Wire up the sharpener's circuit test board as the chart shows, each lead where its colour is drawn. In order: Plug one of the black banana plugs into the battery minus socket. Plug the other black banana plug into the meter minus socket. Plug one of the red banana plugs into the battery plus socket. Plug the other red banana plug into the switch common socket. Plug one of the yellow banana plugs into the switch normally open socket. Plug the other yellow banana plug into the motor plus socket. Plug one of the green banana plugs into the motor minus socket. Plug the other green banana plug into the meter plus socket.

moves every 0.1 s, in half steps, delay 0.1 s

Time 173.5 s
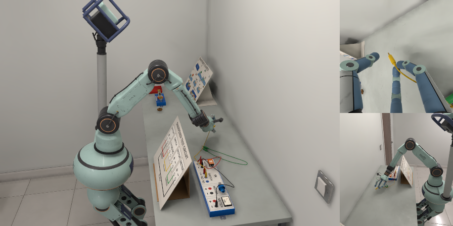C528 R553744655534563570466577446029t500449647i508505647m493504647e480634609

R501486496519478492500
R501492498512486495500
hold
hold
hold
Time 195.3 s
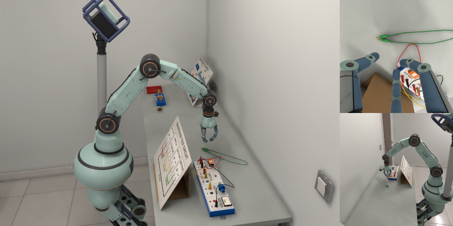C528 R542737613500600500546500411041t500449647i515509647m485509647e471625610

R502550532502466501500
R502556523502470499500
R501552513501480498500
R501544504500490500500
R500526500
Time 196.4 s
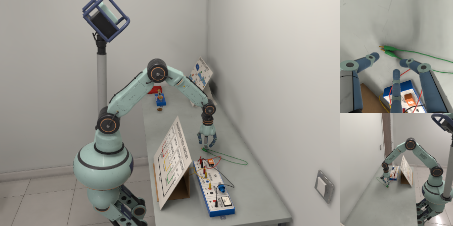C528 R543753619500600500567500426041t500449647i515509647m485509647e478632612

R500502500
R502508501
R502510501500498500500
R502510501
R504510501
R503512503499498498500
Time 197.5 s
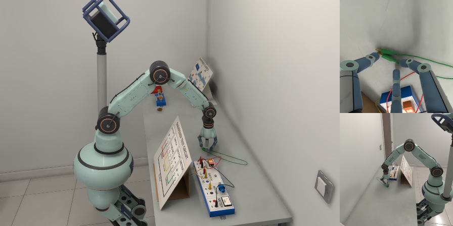C528 R544758620500600500569500428041t500449647i515509647m485509647e481635613

R500510500
R500510500
R500510500
R500508500
R500506500
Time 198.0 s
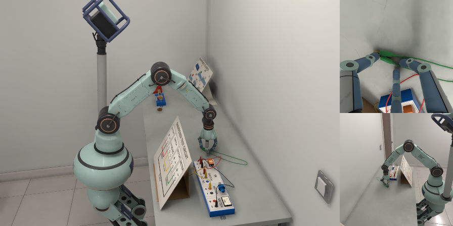C528 R544761620500600500569500428041t500449647i515509647m485509647e482636613

R500506500
R500506500t500501500
R500506500
R500506500
R500500500t500501501
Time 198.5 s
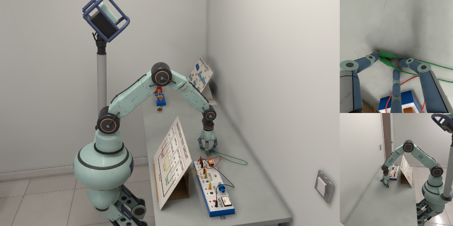C528 R544762620500600500569500428041t500449646i515509647m485509647e482637613

R501498498
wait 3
Rt500501499
R500502500
R500504500t500501499
Rt500500499
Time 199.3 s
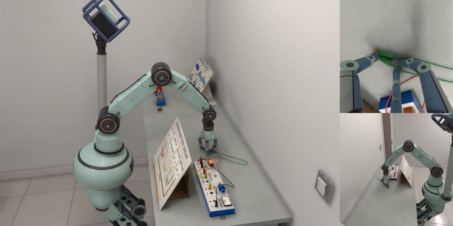C528 R544762620500600500569500428040t500450646i515509647m485509647e482637613

hold
Rt500499500
Rt500500501
Rt500502502
Rt500503502
Rt500501501i497499500m502498500
hold
Rt500499499i497498500m503498500
Rt500499499i498498500m503499500
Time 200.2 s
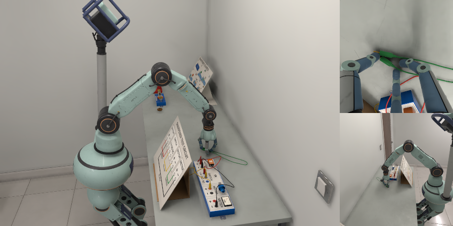C528 R544762620500600500569500428038t500450647i513508647m487507647e482637613

Rt500499498i498498500m503499500
Rt500499499i497498500m503499500
Rm503498500
Rt500500501i497499500
Rt500501502i497499500m502498500
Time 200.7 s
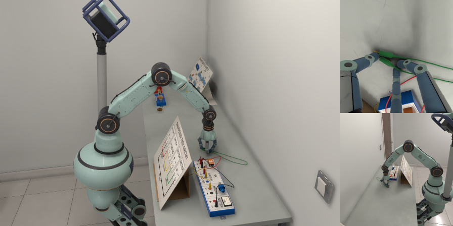C528 R544762620500600500569500428032t500449646i509505647m491505647e482637613

Rt500502502i498499500m502498500
Rt500502502m502499500
Rt500502501
hold
R502498499503500503500t500501499
R503488497511500511500t500499499
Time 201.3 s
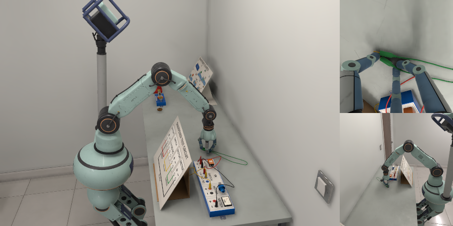C528 R544761620500600501569501428029t500450648i508504647m493504647e483637613

R505480495518500517500t500497498
R506476493523500523500t500499499
R506476493526498526500
R508476494526500526500
R508480494527500524500
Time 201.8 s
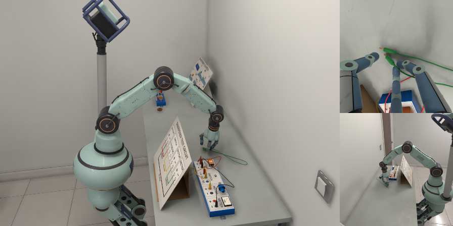C528 R545756619483597517567524430029t500449646i508504647m493504647e486642607

R506482493525500523500
R506484491523500523500
R506486493522500520500
R506490493518500517500
R503492495515500514500
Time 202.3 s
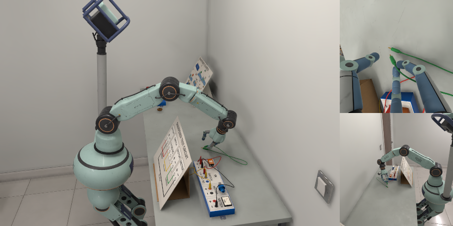C528 R546751618462584539558554439029t500449646i508504647m493504647e494656599

R503494497510500509500
R502496499507500506500
hold
R500500500501500502500
hold
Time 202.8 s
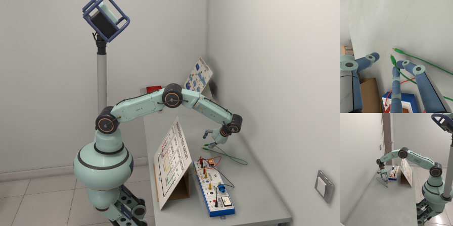C528 R546749617457579544555562443029t500449646i508504647m493504647e496660598

hold
Rt500506501
Rt500504502
hold
Rt500503502
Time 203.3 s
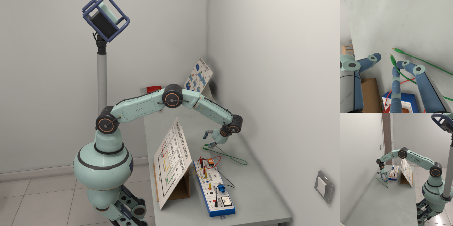C528 R546749617456578545554562444027t500453648i508504647m493504647e496661598

hold
Rt500503502
Rt500504501
Rt500504501
Rt500504501
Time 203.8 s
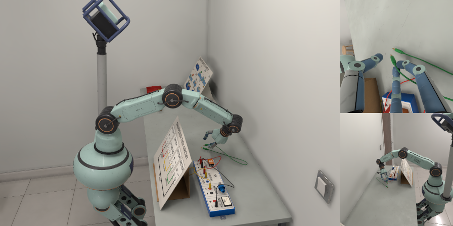C528 R546749617456578545554562444023t500459650i508504647m493504647e496661598

Rt500504501
Rt500505501
Rt500506500
Rt500507500
Rt500507500
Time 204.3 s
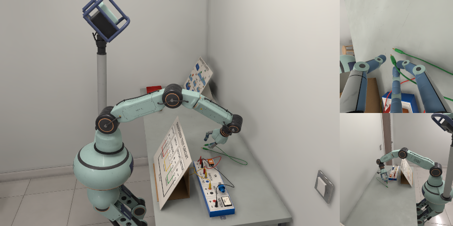C528 R546749617456578545554562444018t500467651i508504647m493504647e496661598

Rt500507500
Rt500507499
Rt500508499
Rt500508499
Rt500507499
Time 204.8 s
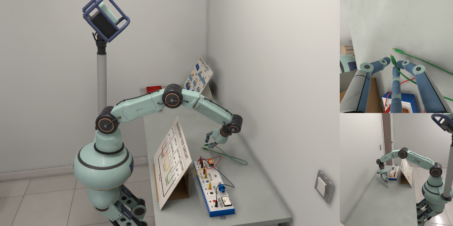C528 R546749617456578545554562444010t500478650i508504647m493504647e496661598

Rt500508498
Rt500508498
Rt500507498
Rt500507498i496498499m504498499
Rt500508499i495497500m505497500
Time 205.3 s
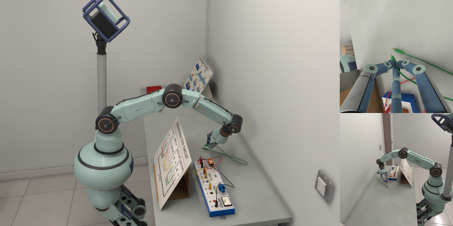C528 R546749617456578545554562444003t500489647i507504647m493504647e496661598

Rt500502499i497498499m501499499
Rt500506497i494496496m506496496
Rt500510496i490494494m511494494
Rt500510496i489494494m512493494
Rt500511495i488493493m513493493
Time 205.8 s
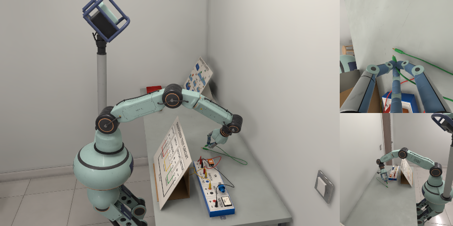C528 R546749617456578545554562444000t500491648i507504648m494504648e496661598

Rt500511494i487492492m513492492
Rt500509496i490494495m510494494
R501498498
R510482492499498496500
R521460483497496489500
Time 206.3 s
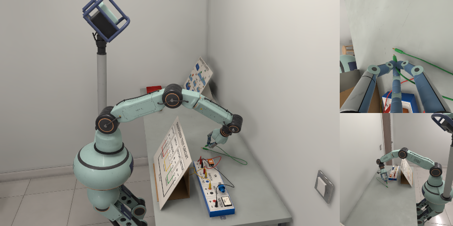C528 R547748616457579544555561444000t500491648i506504648m495504648e496660597

R522446464492492483500
R519442443491490479500
R513444427491490479500
R507448419491490479500
R502454414489488479500
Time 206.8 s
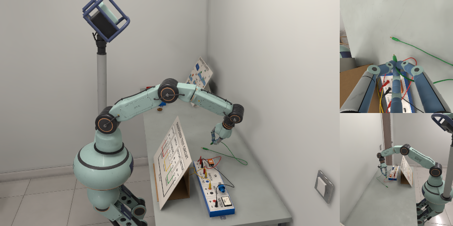C528 R552733600469589535570546445000t500491648i506504648m495504648e490649593

R498458413489488480500
R496464412489488480500
R493466407489488480500
R493470407488488482500
R492474407486488482500
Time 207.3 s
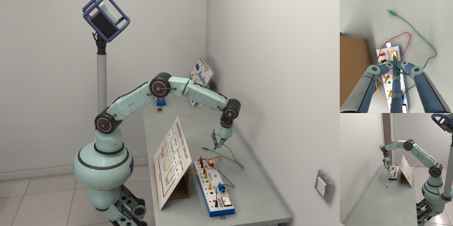C528 R552724577482595524582528450000t500491648i506504648m495504648e484641588

R487480408486488482500
R483482407486488482500
R481488406486488482500
R481494406486486482500
R477504407484486481500
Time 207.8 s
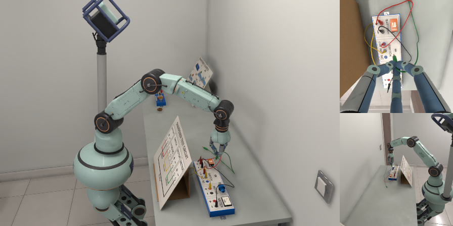C528 R548720549499599510591505459000t500491648i506504648m495504648e474633580

R475512408484488481500
R470526420484488483500
R466540431484488483500
R469550453487490486500
R474554474490492491500
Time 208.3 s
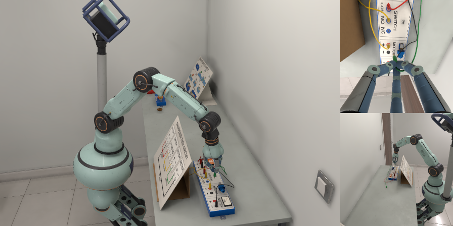C528 R540728528514599498594486470000t500491648i506504648m495504648e467628575

R484550490
R495542497
R498528499498500499500
hold
hold
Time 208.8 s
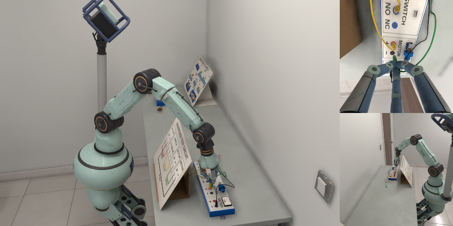C528 R538737526516599495595483472000t500491648i506504648m495504648e468630573

hold
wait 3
R500502500
R500506500
R498510499
R496512499
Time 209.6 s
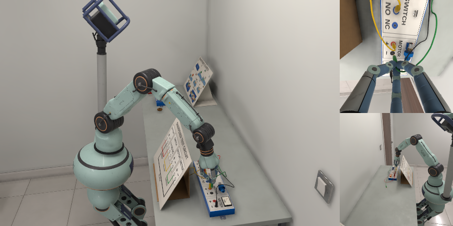C528 R538738526516599495595483472000t500491648i506504648m495504648e468630573

R496512499
R499510498
R501508496
R503508495
R501508496
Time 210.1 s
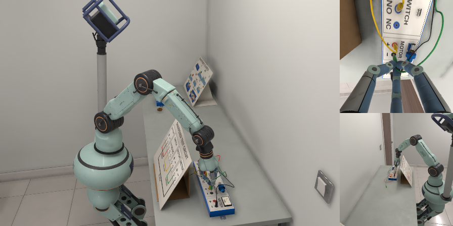C528 R538741526516599495595483472000t500491648i506504648m495504648e469631572

R501506496
R501506496
R501506496
R503506497
R503506497
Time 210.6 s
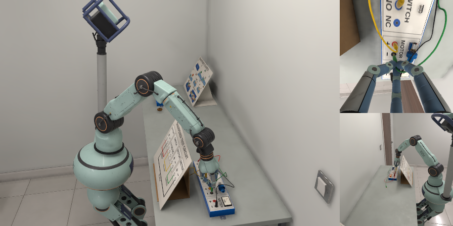C528 R538743525516599495595483472000t500491648i506504648m495504648e470633571

R501508496
R501508496
R499500502
hold
hold
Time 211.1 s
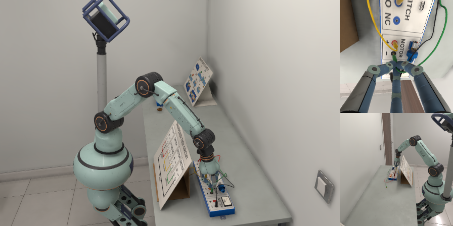C528 R538743524516599495595483472000t500491648i506504648m495504648e470633571

hold
hold
hold
R499500502501500504500
R499502504503500511500
R501502504506500516500
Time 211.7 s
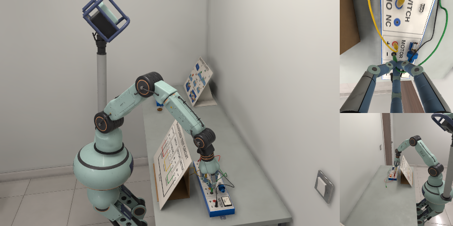C528 R538743525513599496595487472000t500491648i506504648m495504648e471634571

R501502504506500518500
R501504504505500514500
R499508502
R500510500
R500510500
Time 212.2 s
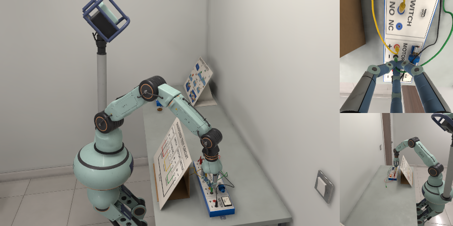C528 R538744526503600499596497472000t500491648i506504648m495504648e474638570

R500510500t500510495i488493493m512493493
R500508500t500509495i490494494m510494494
R498510499
R498510499t500510495i488493493m512493493
R500512500t500511494i487492492m513492492
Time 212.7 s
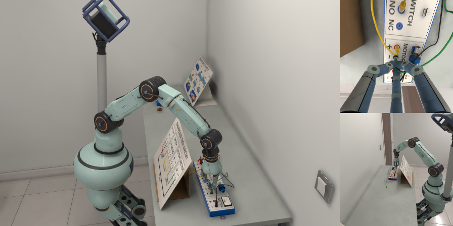C528 R538745526503600499596497472000t500491648i506504648m495504648e474638570

Rt500512493i486492491m514491491
R499514502
hold
R498514499
R500516500
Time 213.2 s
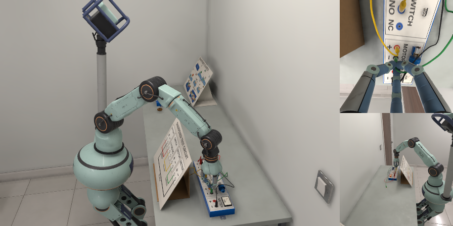C528 R538745526503600499596496472000t500491647i506504647m495504647e474638570

R500518500
R500518500
R500516500
R498514501
R498516501
R499518502
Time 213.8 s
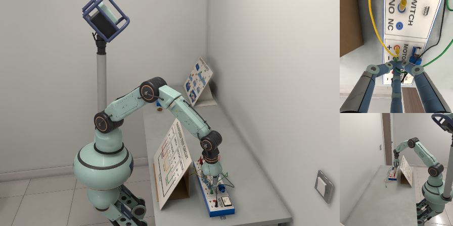C528 R538747526504600499596496472000t500491647i506504647m495504647e475639569

R499522502
R500526500
R498530499
R502500501
R500498500
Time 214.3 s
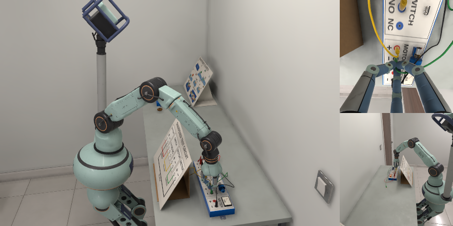C528 R538747526504600499596496472000t500491647i506504647m495505648e475639569

hold
hold
R500504500
hold
R499504502
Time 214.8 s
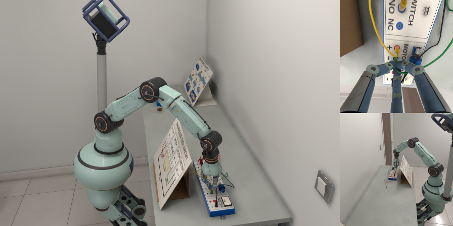C528 R538747525503600499596497472000t500491647i506504647m495505648e475639569

R498500501
R498498501
R500498500
R500496500
hold
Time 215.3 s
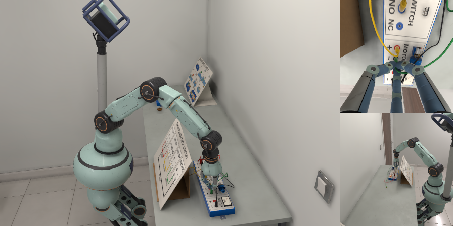C528 R538746526503600499596497472000t500491647i506504647m495505648e475639569

hold
Rt500506497i493496496m506495496
Rt500497499i502501500m497502500
hold
Rt500497499i503502500
Rt500496500m497501500
Rt500496500i503501500m497501500
Rt500496500i503501500m497500500
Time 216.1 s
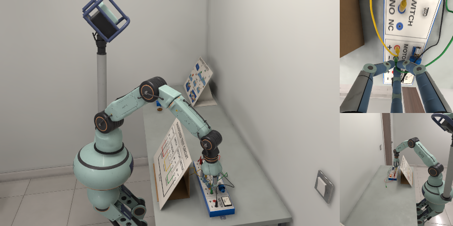C528 R538746526503600499596497472007t500486646i509506647m492506648e475639569

Rt500496500i503501500m497501500
Rt500496500i503502500m497501500
Rt500496500m497501500
Rt500495500i502502500m497501500
Rt500495500i502501500m497501500
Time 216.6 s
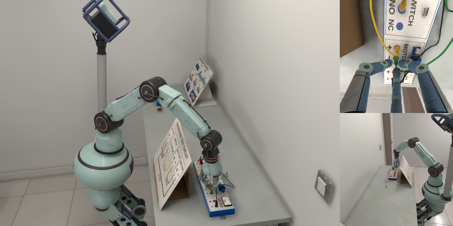C528 R538746526503600499596497472016t500481646i513507647m488507648e475639569

R500496500t500494501i502501500m497501500
R500472500t500494501
R503446505500502500500t500494501m499501500
R520438526500510500500t500494500m500500499
R536446551499518502500t500494500
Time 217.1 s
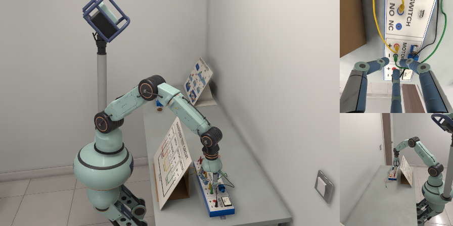C528 R539738527503600499595497470026t500471647i515508647m485509648e473635572

R540458575501522502500t500494500
R534474592502522501500t500493501
R526486598502520501500t500493500
R522494599502520501500t500494500
R519498600500520500500t500494500
